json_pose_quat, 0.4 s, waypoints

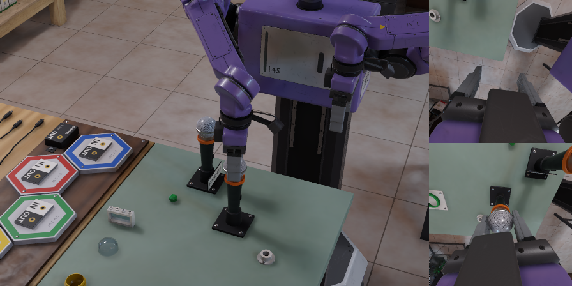R 502 -24 170, -1 0 -100, -96 -28 1, 52. L 300 160 232, 0 0 -100, -100 -4 0, 80. Camera 1642 399 1118, -75 -31 -59, -39 92 0
{"right": {"position": [0.502, -0.024, 0.170], "rotation": [0.002, 0.801, -0.598, -0.002], "gripper": 0.052}, "left": {"position": [0.300, 0.160, 0.232], "rotation": [0.001, 0.720, -0.694, 0.002], "gripper": 0.080}}

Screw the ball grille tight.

{"right": {"position": [0.502, -0.024, 0.169], "rotation": [0.002, 0.802, -0.598, -0.002], "gripper": 0.070}, "left": {"position": [0.301, 0.160, 0.232]}}
